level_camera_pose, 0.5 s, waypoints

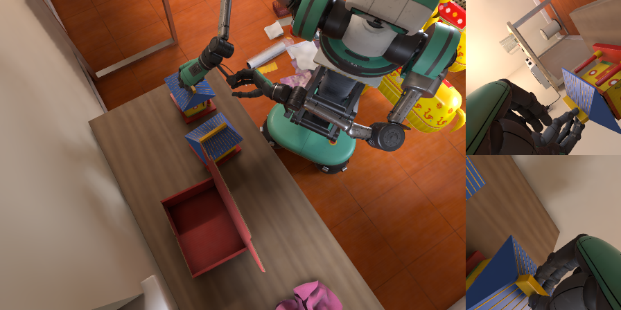R -155 958 627, -22 94 26, -83 -3 -56, 7, tips 15 34 125, 22 56 126, 5 56 126, -12 51 122, -27 51 109. L 10 910 578, -98 16 -14, 11 -17 -98, 21, tips 15 -29 124, 21 -65 126, 4 -65 125, -13 -65 122, -28 -67 109. Base. Camera 1135, 0 94 34, 100 0 0
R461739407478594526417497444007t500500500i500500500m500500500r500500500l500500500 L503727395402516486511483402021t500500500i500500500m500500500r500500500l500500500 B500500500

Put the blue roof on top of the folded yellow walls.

R461741407478594526417496444000t502517495i499489495m500496498r500499499
